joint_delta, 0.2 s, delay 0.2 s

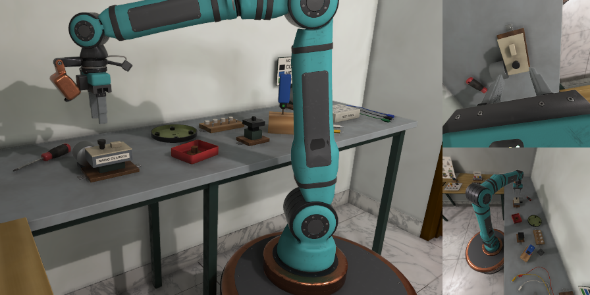R joints -56 1 101 0 78 -34, 397 503 167, 0 0 -100, -100 0 0, 55. Camera -589 780 435, 77 -54 -34, -56 -83 2

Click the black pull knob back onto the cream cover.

done
